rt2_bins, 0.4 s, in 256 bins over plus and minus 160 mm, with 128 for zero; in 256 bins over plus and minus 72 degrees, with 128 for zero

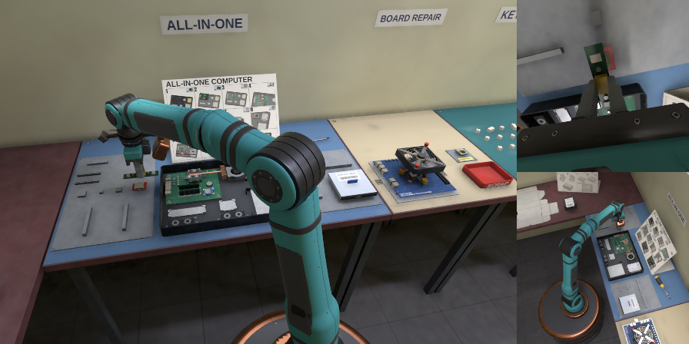R 540 512 80, 0 1 -100, 99 14 0, 17. Camera -293 213 786, 75 -8 -65, -7 -100 3

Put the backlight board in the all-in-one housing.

0 84 68 128 128 128 128 255
